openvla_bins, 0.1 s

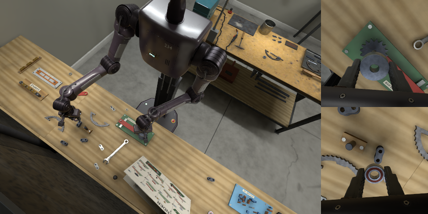R -560 77 1060, -11 42 90, -99 -8 -9, 34. L -118 172 1070, -11 42 90, -98 8 -15, 49. Base. Camera 1967, 11 -42 -90

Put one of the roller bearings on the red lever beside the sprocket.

129 128 128 128 128 128 65 129 128 128 128 128 128 100 128 128 128
